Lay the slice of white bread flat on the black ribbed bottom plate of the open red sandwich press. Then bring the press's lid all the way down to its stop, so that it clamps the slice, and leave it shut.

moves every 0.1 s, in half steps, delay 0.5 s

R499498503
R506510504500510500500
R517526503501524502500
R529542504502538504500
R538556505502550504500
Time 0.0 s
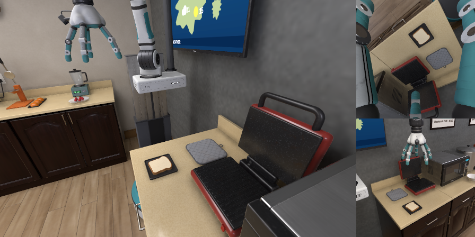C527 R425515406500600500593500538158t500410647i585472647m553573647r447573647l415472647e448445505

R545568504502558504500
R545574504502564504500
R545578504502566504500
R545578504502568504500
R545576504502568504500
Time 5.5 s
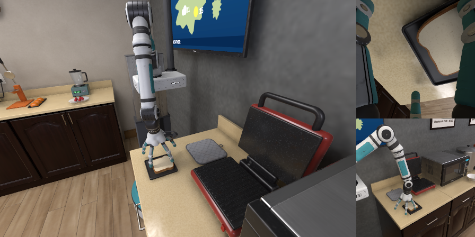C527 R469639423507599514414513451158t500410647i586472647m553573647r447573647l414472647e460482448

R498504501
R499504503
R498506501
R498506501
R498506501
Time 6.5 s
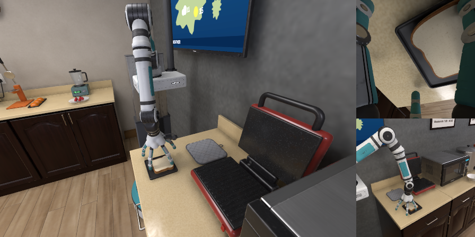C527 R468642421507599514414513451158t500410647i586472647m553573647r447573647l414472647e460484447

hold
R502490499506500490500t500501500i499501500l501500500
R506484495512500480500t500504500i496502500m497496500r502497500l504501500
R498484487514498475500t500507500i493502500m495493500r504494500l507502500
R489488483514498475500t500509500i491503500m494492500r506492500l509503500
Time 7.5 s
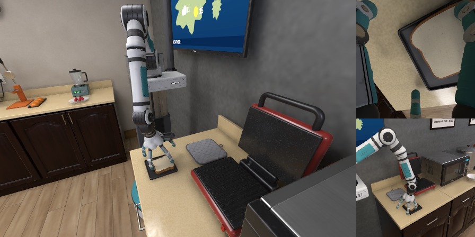C527 R469638418522595523418531453149t500417647i578475647m548567647r452567647l422474647e453486445

R486500485517494476500t500507500i489503500m494491501r507491500l510503500
R487502487519492475500t500508500i489504500m494491500r506491500l511503500
R487502488519492475500t500508500i489504500m494491500r507491500l511503500
R488500490517494476500t500509500i490504500m494491500r506491500l511503500
R490498494512494476500t500509500i495502500m497496500r503496500l505502500
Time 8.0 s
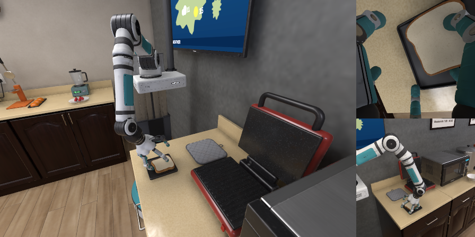C527 R465637413540584537428554456119t500429647i563480647m538553647r461553647l437480647e444495440

R495496503498496479500t500509500i496501500m497496500r503497500l505502500
R498494510482498482500t500509500
R498492514476500483500t500505500
R498492514473500482500t500501499i498501499m499498499r501498499l503501499
R499494512473500482500t500502500i499500500m500499500r500499500l500500499
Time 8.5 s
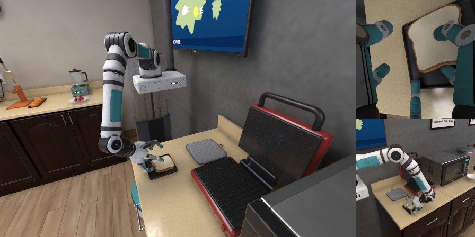C527 R463636410554566552446575462090t500442647i548485647m530541647r470541647l452484647e437511436

R501494511473502482500t500502500
R504496513472506485500
R507498514471512488500
R509498513470514488500
R509498513470514488500
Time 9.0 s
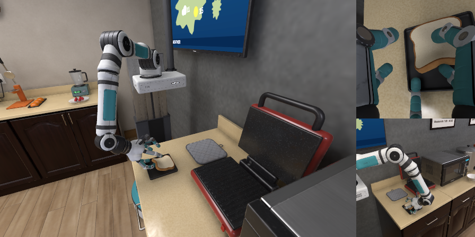C527 R462635412565565539459573446081t500450647i545485646m528538647r472539647l455486646e432506438

R508500512475512490500
R506500508480510492500
R505500506483508493500
R508500507483510493500
R512500505488520495500
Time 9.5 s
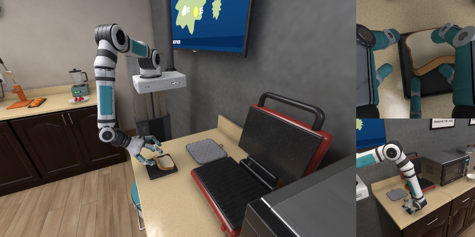C527 R465635414576563514462561431080t500452647i545485647m528539647r472539647l454485646e427500442

R514498506495532498500
R516498505496538500500
R515498504496538500500
R508498498496538502500
R501498493496538502500
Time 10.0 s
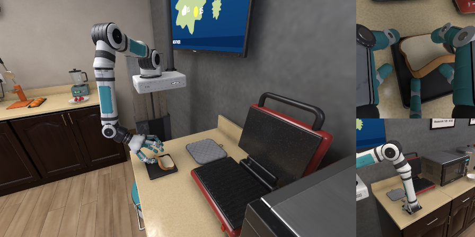C527 R467635415581559495457553427080t500452647i545485647m528539647r472539647l454485646e424499443

R496498491496538502500
R490498489496536502500
R491498491497520499500
R497498495496502497500
R504498494500498496500
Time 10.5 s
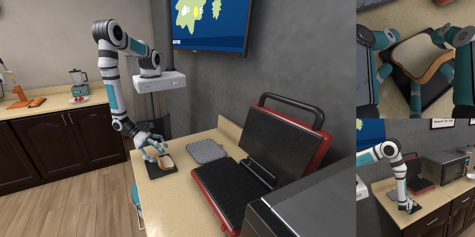C527 R469635414573559465433550445080t500452647i545485647m528539647r472539647l454485646e426497443

R511498490506502495500
R514496488511504495500
R516496487511504495500
R516498487511504495500
R513498487511504495500
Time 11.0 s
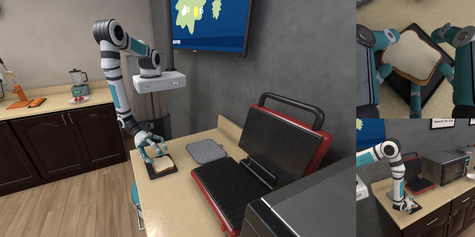C527 R468635411568557454426550455080t500452647i545485647m528539647r472539647l454485646e427497443

R513498487508504494500
R514498488508504494500
R514498488511504495500
R512498487509504496500r500500499
R508498494505502497500
